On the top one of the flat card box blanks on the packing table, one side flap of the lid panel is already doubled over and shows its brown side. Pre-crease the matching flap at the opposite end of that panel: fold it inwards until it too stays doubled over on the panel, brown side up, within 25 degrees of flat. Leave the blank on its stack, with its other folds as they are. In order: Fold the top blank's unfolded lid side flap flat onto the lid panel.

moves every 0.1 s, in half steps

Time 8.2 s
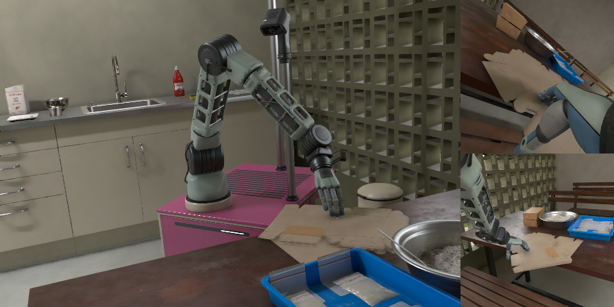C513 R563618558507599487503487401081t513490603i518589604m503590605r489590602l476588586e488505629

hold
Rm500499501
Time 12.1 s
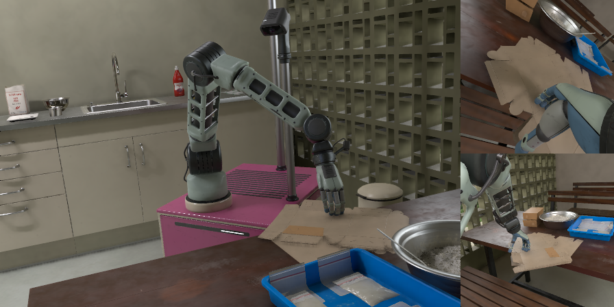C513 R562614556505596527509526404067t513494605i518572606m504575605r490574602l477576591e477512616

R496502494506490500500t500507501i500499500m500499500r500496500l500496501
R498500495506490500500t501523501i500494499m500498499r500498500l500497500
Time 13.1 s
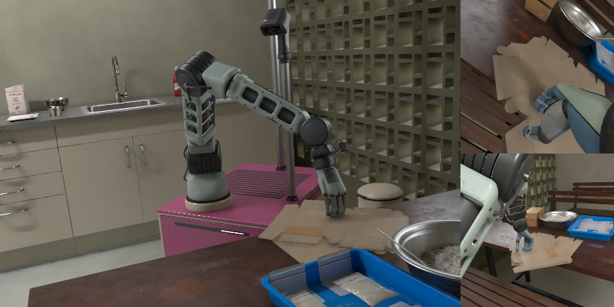C513 R561615553496593536527536411035t512515604i518563605m504563605r490565602l477567592e471519607

R501500496504500501500i500502501m499503501
R501502496504500501500m499504501
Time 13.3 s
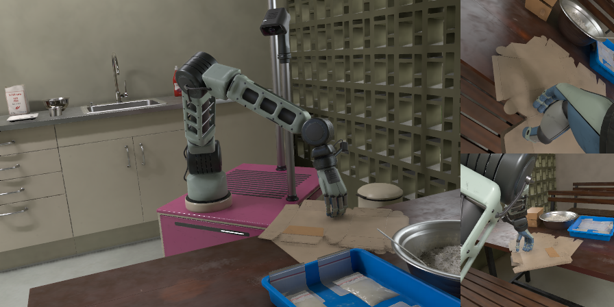C513 R561615552496593538527537411036t512514604i518563605m504563605r490565602l477567592e471519607

R502502494504502501500i500503501
R501502496504502501500m500505501
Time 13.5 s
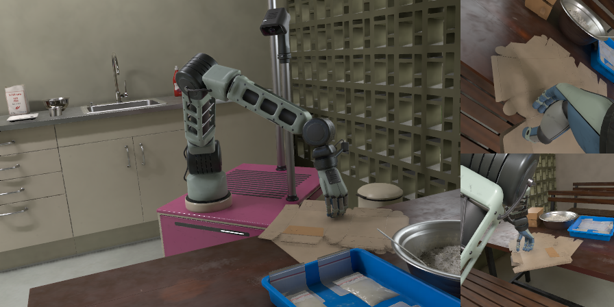C513 R561615552496592539527538412036t512514604i517562605m503563605r490564602l477567592e471520606

Ri500505500r500502500
Ri500506500m500506501
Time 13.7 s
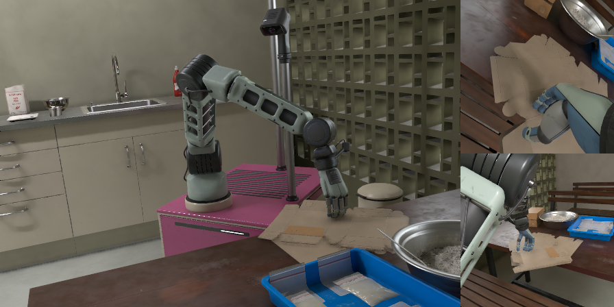C513 R561614551495592540526539412036t512514604i517562605m503563605r490565602l477567592e472521605

Ri501507500
R499502502498500499500t500496500i501510500m500510501r500505500l500503500
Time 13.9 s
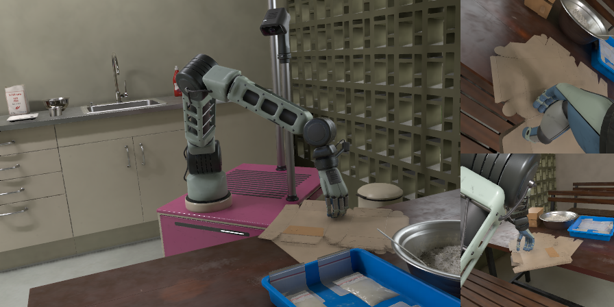C513 R561614551496592540526539412037t512514604i518563605m503563605r490565602l477567592e472521605

R500500504491502496500t500488500i501520500m500518501r500514500l500508500
R500498506484502496500t500480500i501530497m501528499r500518500l500513497
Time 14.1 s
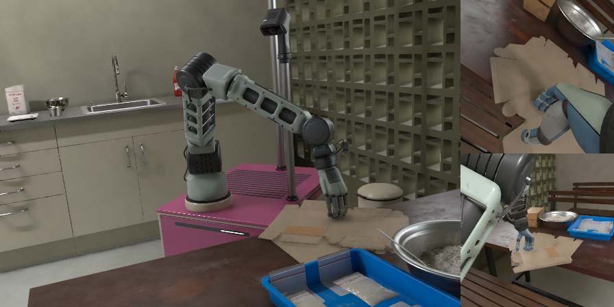C513 R561614552497594535526535410051t512507605i518571606m503571605r490573602l477574592e472519607

R499496508481502495500t501481499i500532494m501531498r500525498l500513495
R496498509481502495500t500486498i500525493m501529495r500514499l500512494
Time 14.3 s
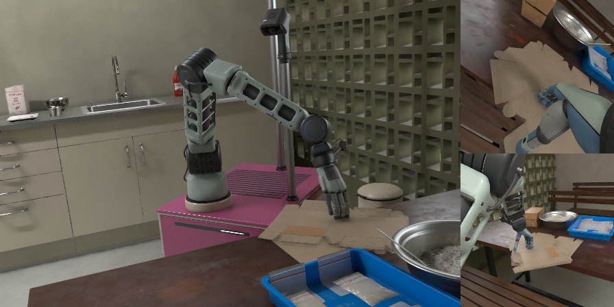C513 R561613552499596528526527407081t513494604i518594602m504586604r490589602l477580590e472516610

R496500509487502495500i500507498m500525495
R499500508493502497500t500497499i500494503m500517495r500499501l499505497
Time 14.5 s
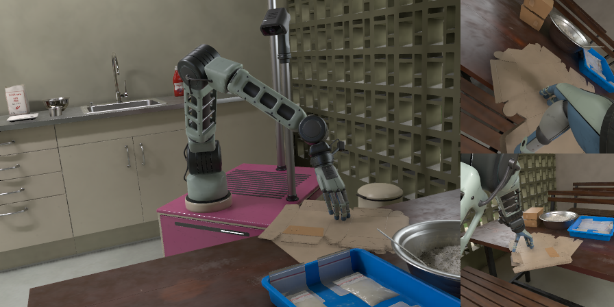C513 R561614553501597524526523406081t512490603i518598600m504604601r490591601l477585587e473513613

R499498508494502498500i500491505m499494503l499503498
R498498510494502498500m499485505
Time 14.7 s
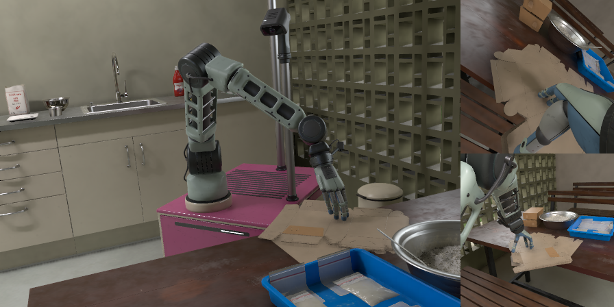C513 R561614553502598522526521406081t513489603i518592603m503602602r490590602l477585587e473512615

R500498511494508500500m500485504
R503498510494512500500m500492502
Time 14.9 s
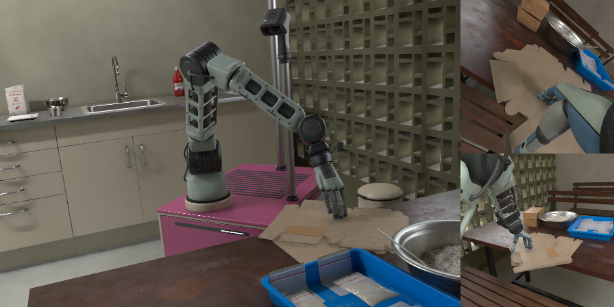C513 R561614554502598520522519404081t513489603i518588605m503592605r490590602l477585587e474511617

R503496510494512498500i500501500m500496501
R501496509496512499500
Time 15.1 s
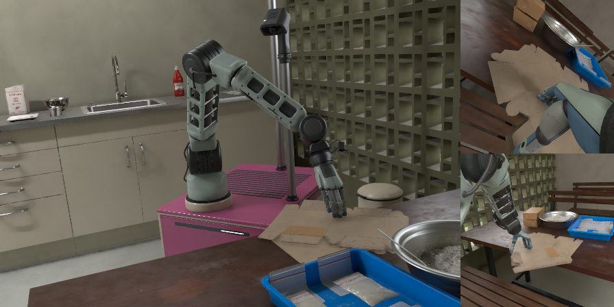C513 R561614555504598518518517403081t513490603i518589604m503590605r490590602l477585587e476510619

R502498507496512499500
R504498508496512500500
